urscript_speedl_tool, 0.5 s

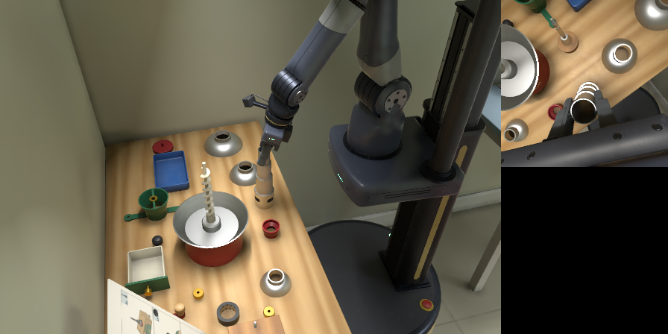R 12 765 913, -29 96 4, 15 0 99, 31. Camera 942, -2 66 75, 100 3 0

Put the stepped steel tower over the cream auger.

speedl(in_tool([0.008, -0.001, -0.026, 0.00, 0.00, 0.00]), a=5)
rq_move(255)
